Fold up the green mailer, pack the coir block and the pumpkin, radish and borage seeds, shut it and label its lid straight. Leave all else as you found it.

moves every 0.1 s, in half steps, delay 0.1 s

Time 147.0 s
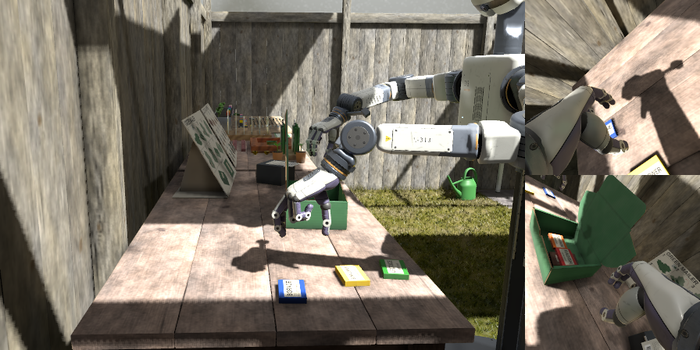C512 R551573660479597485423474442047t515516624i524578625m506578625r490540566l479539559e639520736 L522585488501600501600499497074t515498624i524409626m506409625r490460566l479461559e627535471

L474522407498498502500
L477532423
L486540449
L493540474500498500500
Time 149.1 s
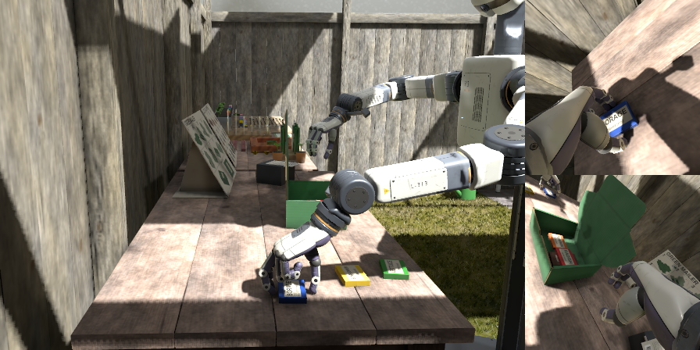C512 R550573660479597485423474442047t515516624i524578625m506578625r490540566l479539559e639520736 L516607468500600500600500500065t515493624i524413626m506414625r490460566l479461559e619543478

Lt500496500i500505500m500505500
Lt500496500i500505500m500505500
Lt500496500i500505500m500505500
Lt500496500i500505500m500505500
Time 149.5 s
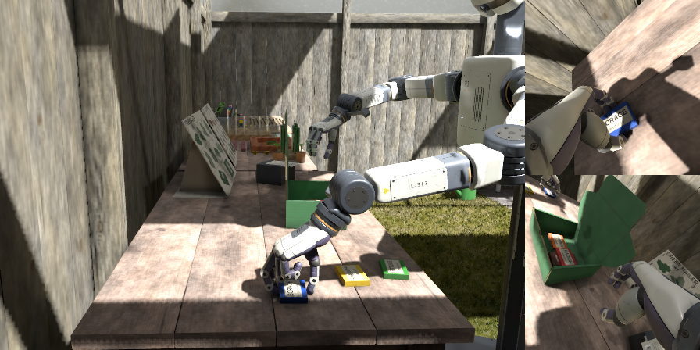C512 R550573660479597485423474442047t515516624i524578625m506578625r490540566l479539559e639520736 L516607468500600500600500500053t515488624i524420626m506421626r490460566l479461559e619543478

Lt500501500i500505500m500500499
Lt500500499i500501500m500501500
Lt500494499i500501499m500503499r500500499
Lt501488499i500503499m500505499r500500497l500499498
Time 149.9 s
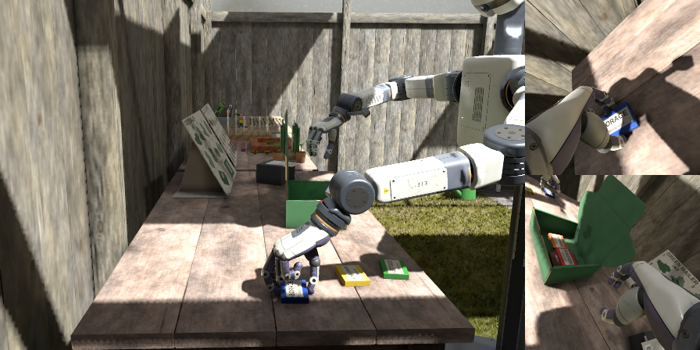C512 R550573660479597485423474442047t515516624i524578625m506578625r490540566l479539559e639520736 L516607468500600500600500500051t515489624i524423626m506422625r490460566l479461559e619543478

L500496500t501487499i500505499m500506498l501500497
L500476500r500500497l501500497
L502450504t500488499i499506500m500507499r500500497l501500498
L507426522l500500498e519464473
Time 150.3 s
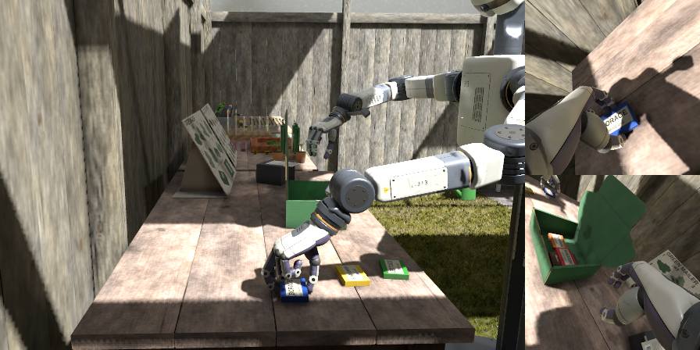C512 R550573660479597485423474442047t515516624i524578625m506578625r490540566l479539559e639520736 L516605468500600500600500500048t515486624i524423625m506423625r491460563l479461557e620542478

L514420547500502500500r499500497l500500498
L521438575
L526462595502502500500r500500497l500499498
L530480607502502500500
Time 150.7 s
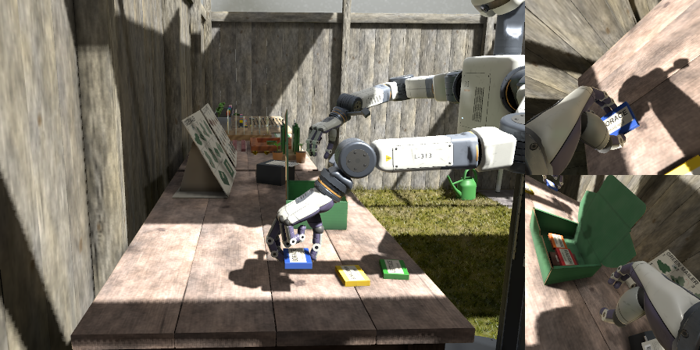C512 R551573660479597485423474442047t515516624i524578625m506578625r490540566l479539559e639520736 L518591477500600499600500500048t515486624i523424626m507424625r490460560l479461554e624536472

L532484605
L532484607500504498500r500499498l500499498
L532484609e496496502
L530484607e490496506
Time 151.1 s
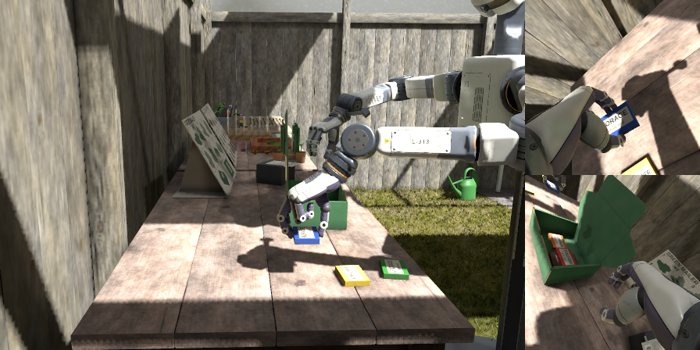C512 R550573660479597485423474442047t515516624i524578625m506578625r490540566l479539559e639520736 L524587496499600500600501499048t515486624i523424626m507424626r490460558l479460553e627535471

L530482607502502500500r499499499l500499499
L530484607
L530484607500502500500
L530484607500502500500r500498499
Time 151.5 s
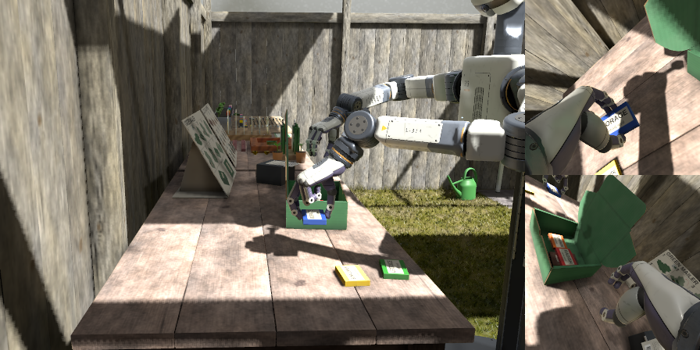C512 R550573660479597485423474442047t515516624i524578625m506578625r490540566l479539559e639520736 L531583520500600500600500497048t515486624i523424626m507424626r490458556l478458551e625536472

L530484609
L528486609500502498500e455506536
L522488611500504498500
L516490611
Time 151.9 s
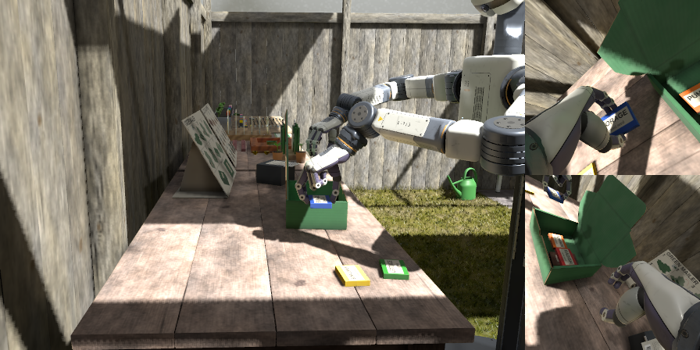C512 R551573660479597485423474442047t515516624i524578625m506578625r490540566l479539559e639520736 L537580542500600500600500496048t515486624i523424626m507424626r490457555l478458551e617538479

L512494613
L506496610500502500500
L504498612e445508574
L504508610500502500500
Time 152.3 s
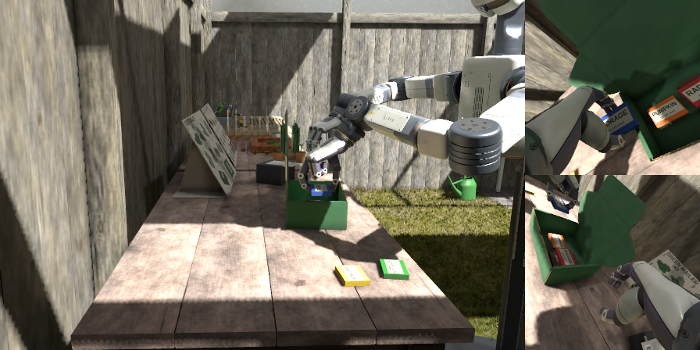C512 R550573660479597485423474442047t515516624i524578625m506578625r490540566l479539559e639520736 L539579562500600500600500494048t515486624i523424626m507424626r490457555l478458551e606541491

L504522602
L503558570
L501588532
L502592506e514540509
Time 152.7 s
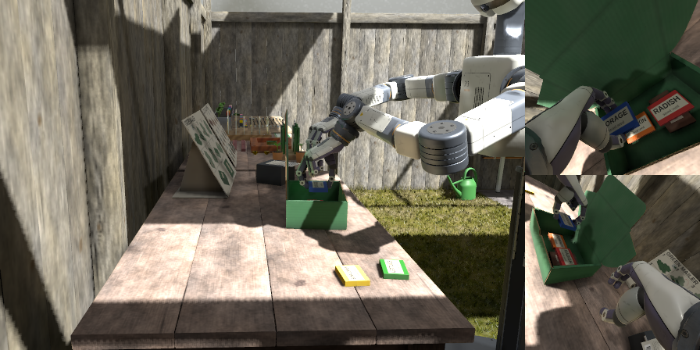C512 R550573660479597485423474442047t515516624i524578625m506578625r490540566l479539559e639520736 L540584585500600500600500493048t515486624i523424626m507424626r490457555l478458551e598545506

L500576500e514530503
L500554500e510520500
L502540502
L500522500
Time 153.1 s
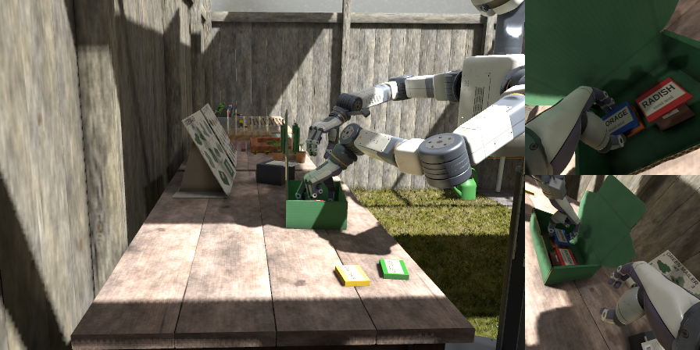C512 R550573659479597485423474442047t515516624i524578625m506578625r490540566l479539559e639520736 L540600585500600500600500493048t515486624i523424626m507424626r490457555l478458551e600551508

hold
hold
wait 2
Lt500494499i500503499m500503499
Lt499500500i500501500m500501500
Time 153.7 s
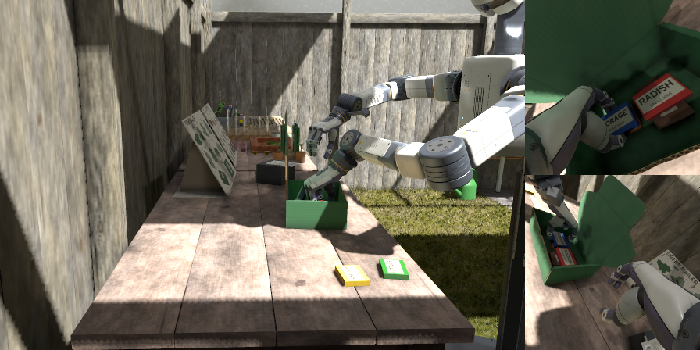C512 R550573660479597485423474442047t515516624i524578625m506578625r490540566l479539559e639520736 L540603586500600500600500493048t515486624i523424626m507424626r490457555l478458551e601553508

Lt500502500i500498500m500498500
Lt500504500i500495500m500496500
Lt500507500i500489500m500490500r500501502l500501501
Li500492500r500504504l501502505
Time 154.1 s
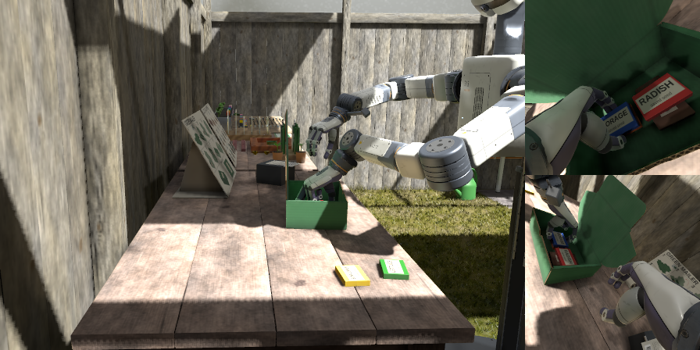C512 R550573660479597485423474442047t515516624i524578625m506578625r490540566l479539559e639520736 L540603585500600500600500493052t515489624i524421626m507421626r490457555l478458551e601553508

Lt500502500r500501505l500501504
Lm500499500r500501503l501502504
L500488500r500499505l501501504
L500468500l501501504
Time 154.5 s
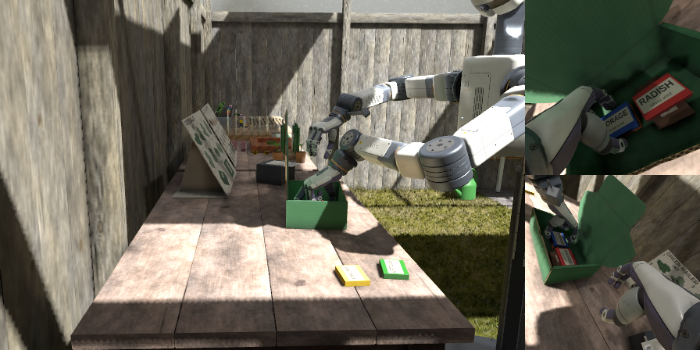C512 R550573660479597485423474442047t515516624i524578625m506578625r490540566l479539559e639520736 L540603585500600500600500493065t515494624i524414626m507413626r490459560l478460555e601553508

L502440500
L502416500r500500502l500500502
L502404490500502500500e487454483
L503406470500504502500r500501501e497452466
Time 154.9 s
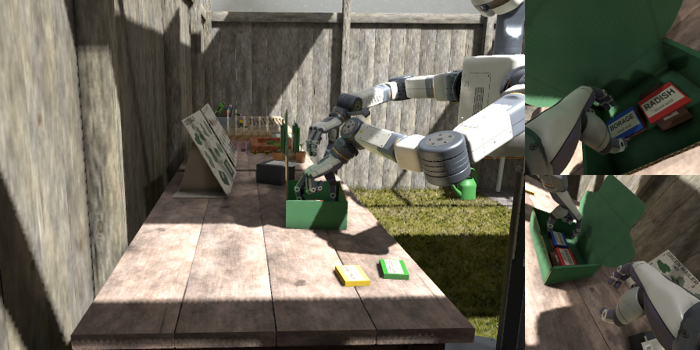C512 R550573660479597485423474442047t515516624i524578625m506578625r490540566l479539559e639520736 L541592586500600500600500493064t515493624i524414626m507414626r490459564l479461559e599549507

L504428442502510504500r500501501e518462441
L505454418504518508500e545474414
L504478402504526512500e568484399
L504486396505528514500e580482399
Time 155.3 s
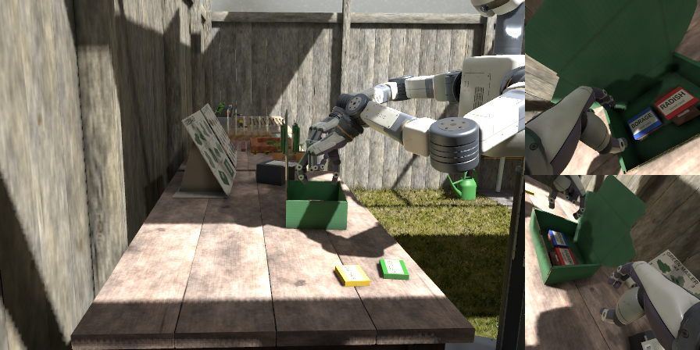C512 R550573660479597485423474442047t515516624i524578625m506578625r490540566l479539559e639520736 L541577576497600501599503486064t515493624i524413626m507414626r490460566l479461560e602541496

L506488396506528512500
L506490398506528512500
L506492402505530514500
L506492408505528514500
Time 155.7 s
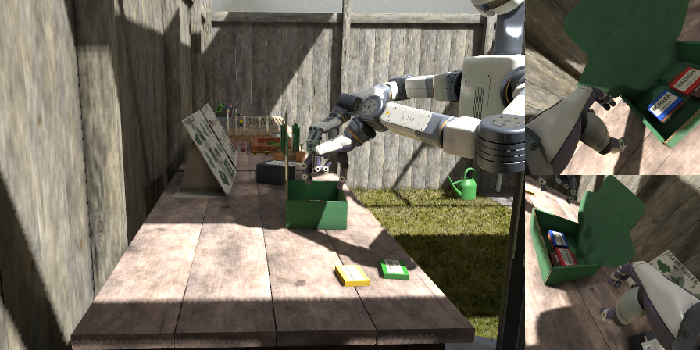C512 R550573659479597485423474442047t515516624i524578625m506578625r490540566l479539559e639520736 L542574557489599505595512470064t515493624i524413626m507414626r490460566l479461560e619537476

L503492422506528512500
L502494440506528512500
L502496462504522512500
L501498482502512506500
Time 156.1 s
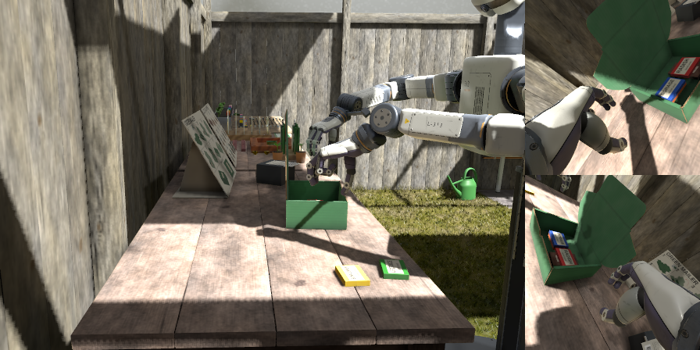C512 R551573659479597485423474442047t515516624i524578625m506578625r490540566l479539559e639520736 L543572540482598512585522452064t515493624i524413626m507414626r490460566l479461560e634532466

L500500498500504502500
hold
hold
hold
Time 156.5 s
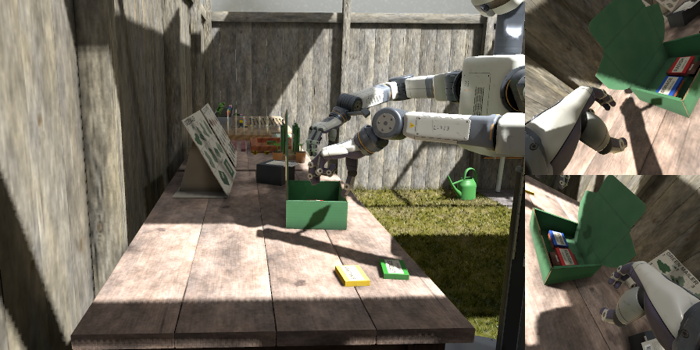C512 R551573660479597485423474442047t515516624i524578625m506578625r490540566l479539559e639520736 L543572537478596515580526446064t515493624i524413626m507414626r490460566l479461560e637531465

Lt516491501i501490499m500496500r500500501
Lt542470495i502473493m499484501r499500517l500501504
Lt554446479i502456482m499460496r496473548l496492530
Lt538430461i502460479m498444481r493421546l488458544
